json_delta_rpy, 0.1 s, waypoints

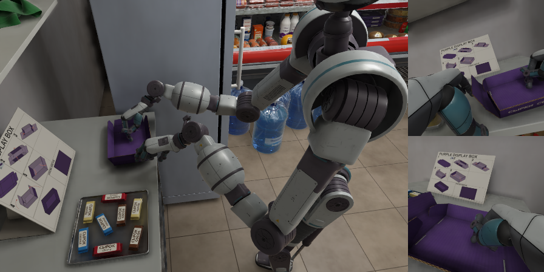R 777 -151 17, -6 45 -89, 92 36 13, 0, tips 50 99 104, 29 69 155, 8 43 95. L 643 17 60, 42 -11 -90, -83 -45 -33, 53, tips 22 -8 153, 21 -108 155, 8 -54 93. Base. Camera 276 881 948, 12 -75 -65, -99 -15 -1

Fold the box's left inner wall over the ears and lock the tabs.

{"right": {"position": {"x": -1.0, "y": 0.4, "z": -18.6}, "rotation": {"roll": -1.2, "pitch": 1.2, "yaw": -0.1}, "thumb": {"thumb_x": -2.6, "thumb_y": 0.1, "thumb_z": -1.4}, "index": {"index_x": 1.3, "index_y": 10.1, "index_z": 2.1}, "middle": {"middle_x": 0.0, "middle_y": 0.1, "middle_z": 0.0}}, "left": {"position": {"x": 16.9, "y": -41.8, "z": 5.0}, "rotation": {"roll": 4.5, "pitch": -10.9, "yaw": 11.8}, "grip": 0.44, "index": {"index_x": 0.6, "index_y": 0.5, "index_z": -0.1}, "middle": {"middle_x": 0.0, "middle_y": 0.1, "middle_z": 0.2}}, "base": {"forward": -0.5, "left": -0.2, "turn_left": 0.0}}
